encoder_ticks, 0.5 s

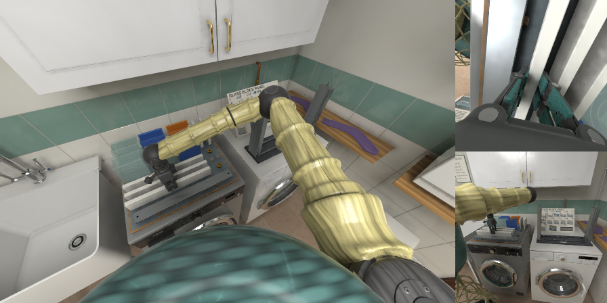R joints 93 6 71 106 -93 -71 -11, 545 213 912, 0 0 -100, 93 36 0, 20. Torso joints 742. Base. Head -8 48. Camera 128 -11 1588, 66 -9 -75, -14 -99 0
3101,2115,2853,3255,993,1241,1921,20,742,0,0,2048,1956,2596

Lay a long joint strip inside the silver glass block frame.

3113,2125,2860,3268,1000,1238,1922,10,748,0,0,2048,1956,2596
